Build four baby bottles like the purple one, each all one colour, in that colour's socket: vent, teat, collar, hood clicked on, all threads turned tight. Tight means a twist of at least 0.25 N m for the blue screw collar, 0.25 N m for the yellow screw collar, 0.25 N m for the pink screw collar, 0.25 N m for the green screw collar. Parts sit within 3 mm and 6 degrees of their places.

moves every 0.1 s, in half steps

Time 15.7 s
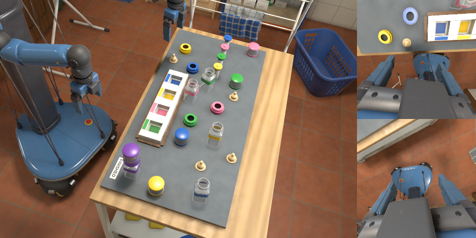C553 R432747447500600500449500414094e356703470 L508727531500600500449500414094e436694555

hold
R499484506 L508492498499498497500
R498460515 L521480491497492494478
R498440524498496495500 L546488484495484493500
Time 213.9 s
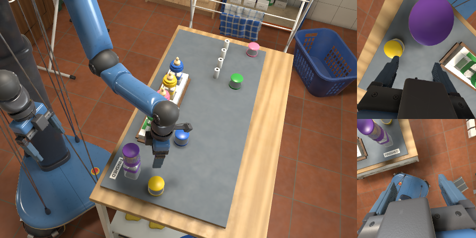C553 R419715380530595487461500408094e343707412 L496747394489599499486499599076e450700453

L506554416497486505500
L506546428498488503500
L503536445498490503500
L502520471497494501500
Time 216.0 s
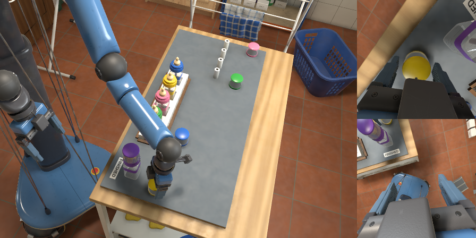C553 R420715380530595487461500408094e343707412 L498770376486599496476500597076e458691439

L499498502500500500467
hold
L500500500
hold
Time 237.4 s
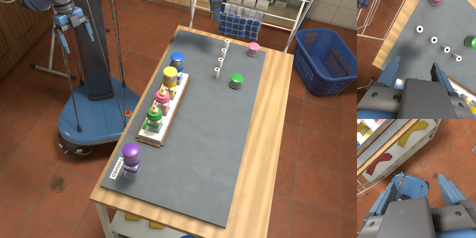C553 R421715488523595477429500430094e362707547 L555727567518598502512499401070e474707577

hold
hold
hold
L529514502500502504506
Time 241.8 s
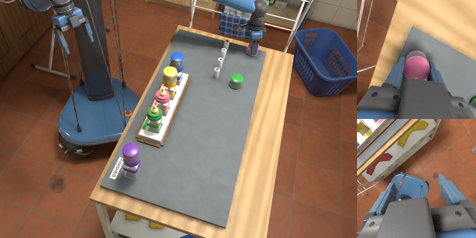C553 R421715488523595477429500430094e362707547 L608770563515599500498500400051e526683571

L488474489498502499500
L473448474498506499500
L451446457500512500500
L435454441500516500500
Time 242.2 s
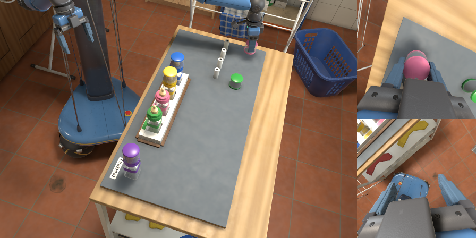C553 R421715488523595477429500430094e362707547 L601760556515599499492500400051e516691570

L427462434500520500500
L426464431500520500500
L427466429499520502500
L426468431499522502500
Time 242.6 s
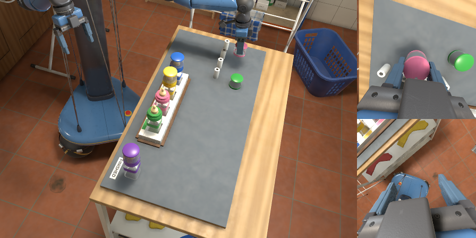C553 R421715488523595477429500430094e362707547 L585752541515599496477500403051e501699567

L426466431499522502500
L424466430499520502500
L424466430500520500500
L426466431500520500500
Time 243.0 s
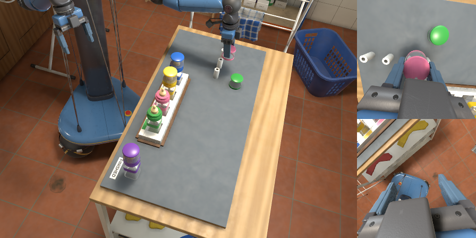C553 R421715488523595477429500430094e362707547 L569745526515599494462500408051e491702565

L427466429501520503500
L427466429501522503500
L428464432500522500500
L428466432500520500500
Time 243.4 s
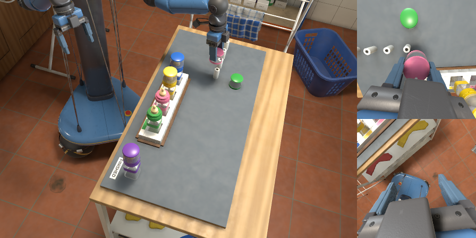C553 R421715488523595477429500430094e362707547 L553737510513599492447501415051e485703562

L426466431499520502500
L426466431499520502500
L428466432499520502500
L428464432499520502500
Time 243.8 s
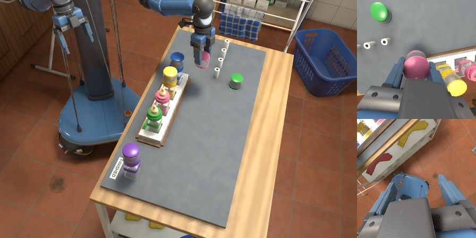C553 R421715488523595477429500430094e362707547 L536729495511599490435500424051e482703558

L427464429498520499500
L426466431497520498500
L427466434494522499500
L427464434492522498500
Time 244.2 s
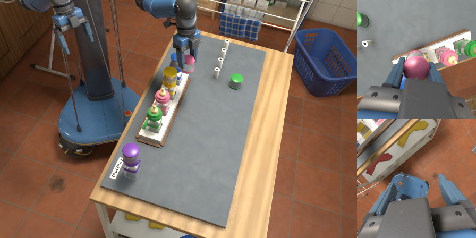C553 R421715488523595477429500430094e362707547 L520722479511598485423499436051e480702551

L425464433490520497500
L427468434492520498500
L431490434502520501500
L440516439510518503500
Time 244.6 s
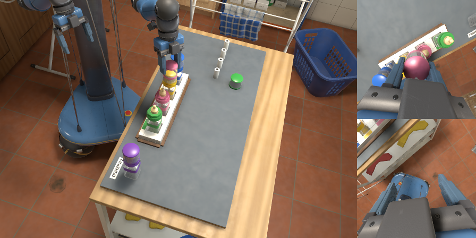C553 R420715488523595477429500430094e362707547 L504718465510598483415499448051e477699543

L462540461509510505500
L485554485507504504500
L498538499
hold
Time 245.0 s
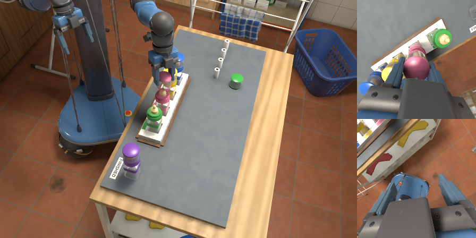C553 R421715488523595477429500430094e362707547 L501726461507599487413500451051e476698540

hold
hold
hold
hold
